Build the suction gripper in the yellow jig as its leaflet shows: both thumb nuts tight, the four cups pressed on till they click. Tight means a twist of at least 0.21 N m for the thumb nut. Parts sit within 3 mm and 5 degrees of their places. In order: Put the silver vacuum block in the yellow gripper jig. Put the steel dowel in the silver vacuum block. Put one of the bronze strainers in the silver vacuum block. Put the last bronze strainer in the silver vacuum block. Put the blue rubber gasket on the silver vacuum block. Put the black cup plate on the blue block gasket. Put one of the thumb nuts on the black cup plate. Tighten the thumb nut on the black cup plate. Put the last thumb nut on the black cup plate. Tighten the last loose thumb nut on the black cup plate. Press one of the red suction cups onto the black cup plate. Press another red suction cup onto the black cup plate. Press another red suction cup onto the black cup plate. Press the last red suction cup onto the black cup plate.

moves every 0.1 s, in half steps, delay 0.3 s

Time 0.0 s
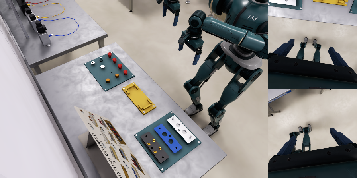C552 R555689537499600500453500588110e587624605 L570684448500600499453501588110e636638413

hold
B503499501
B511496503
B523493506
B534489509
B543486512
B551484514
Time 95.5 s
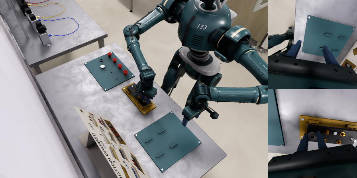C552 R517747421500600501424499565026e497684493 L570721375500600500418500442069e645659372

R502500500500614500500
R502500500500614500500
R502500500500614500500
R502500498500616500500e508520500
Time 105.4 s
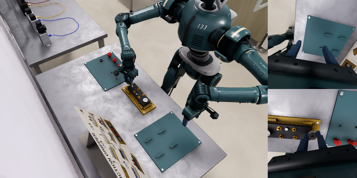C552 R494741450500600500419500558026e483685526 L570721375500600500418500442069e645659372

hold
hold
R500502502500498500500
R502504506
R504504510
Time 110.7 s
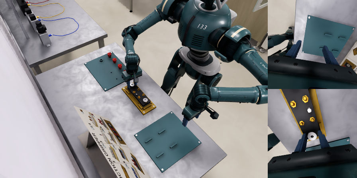C552 R498746449500600500414500450035e493707523 L570721375500600500418500442069e645659372

R500500500500386498500
R500500500500386498500
R500500500500386500500
R500500500498386500500
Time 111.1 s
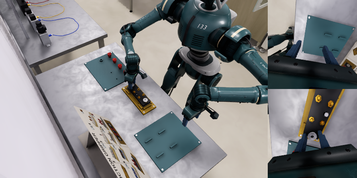C552 R498746449500600501471500404035e490702523 L570721375500600500418500442069e645659372

R500500500498386500500
R500500500500386498500
R500500500500384500500
R500500500500386500500
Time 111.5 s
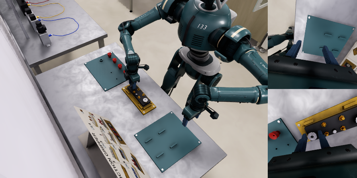C552 R498746449500600500553501415035e488697523 L570721375500600500418500442069e645659372

R500500502500386500500
R500500500500386498500
R500500500500386498500
R500500500498386500500
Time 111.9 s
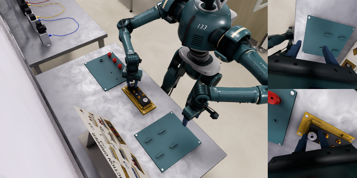C552 R498746449500600501599500485035e486693523 L570721375500600500418500442069e645659372

R500500500498386500500
R500500500500386500500
R500500500500386500500
R500500500500386500500
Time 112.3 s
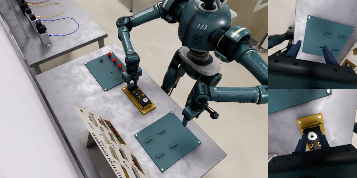C552 R498746449500600500577500564035e485689523 L570721375500600500418500442069e645659372

R500498500500386500500
R500498500500386498500
R500500500500386498500
R500500500500386500500
